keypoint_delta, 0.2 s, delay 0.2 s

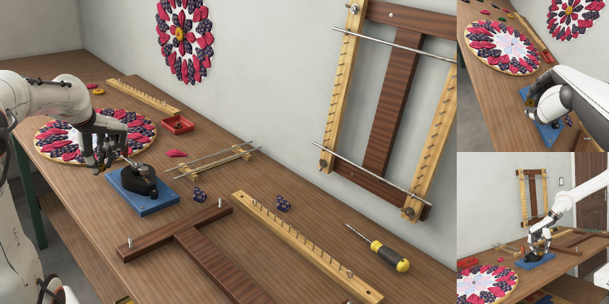R -327 625 970, -1 100 0, 28 0 96, 20, tips 21 44 176, 34 86 178, 9 86 178, -14 60 80, -31 60 72. Base. Camera 1524, 3 50 86, 100 -5 0

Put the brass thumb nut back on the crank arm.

R533463513508500514496499487t502516495i498491497m499494497r499502499l500500500
